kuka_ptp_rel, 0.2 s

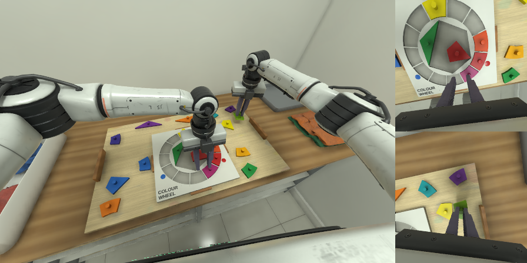R joints 77 29 -69 51 -110 91 32, 633 -297 83, 7 -2 -100, -22 -98 0, 12. L joints 92 2 -100 87 -81 80 -91, 377 -65 77, -12 -2 -99, 9 -100 0, 32. Torso joints 355. Base. Camera 148 -12 522, 66 -9 -74, -14 -99 0

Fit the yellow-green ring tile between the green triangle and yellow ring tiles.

R: PTP_REL {A1 -0.15, A2 -0.87, A3 -0.92, A4 6.23, A5 1.43, A6 0.72, A7 -9.89}
R: GRIP(0.0)
L: PTP_REL {A1 1.47, A2 7.68, A3 -0.90, A4 8.44, A5 -1.18, A6 -2.07, A7 15.09}
